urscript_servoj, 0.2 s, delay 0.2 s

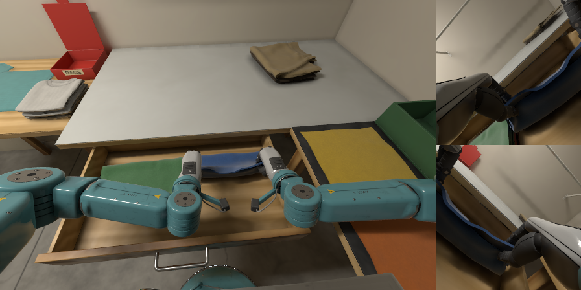R joints 57 51 -94 132 -20 -82 95, 459 -171 803, 44 0 -90, 90 1 44, 2, tips 17 33 125, 22 50 126, 7 51 126. L joints 67 21 -102 119 -12 -100 100, 464 36 804, 44 0 -90, -90 0 -44, 2, tips 16 -33 126, 21 -49 125, 2 -49 125. Torso joints 241. Base. Head -5 52. Camera 170 -7 1288, 61 -5 -79, -9 -100 0
servoj([0.9971, 0.8933, -1.6392, 2.3086, -0.3518, -1.4325, 1.6597]) # right
rq_move(249) # right
set_thumb([0.017, 0.033, 0.125]) # right
set_index([0.022, 0.050, 0.126]) # right
set_middle([0.007, 0.051, 0.126]) # right
servoj([1.1672, 0.3728, -1.7882, 2.0800, -0.2027, -1.7413, 1.7460]) # left
rq_move(251) # left
set_thumb([0.016, -0.033, 0.126]) # left
set_index([0.021, -0.049, 0.125]) # left
set_middle([0.002, -0.049, 0.125]) # left
set_torso([0.241])
set_base([0.000, 0.000, 0.0000])
set_head([-0.0887, 0.9087])

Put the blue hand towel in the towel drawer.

servoj([0.9709, 0.8948, -1.6398, 2.3069, -0.2905, -1.4248, 1.6542]) # right
rq_move(255) # right
set_thumb([0.019, 0.070, 0.107]) # right
set_index([0.018, 0.025, 0.113]) # right
set_middle([0.005, 0.038, 0.118]) # right
servoj([1.1271, 0.3748, -1.7727, 2.0817, -0.1467, -1.7314, 1.7381]) # left
rq_move(255) # left
set_thumb([0.020, -0.073, 0.106]) # left
set_index([0.018, -0.026, 0.112]) # left
set_middle([0.005, -0.039, 0.118]) # left
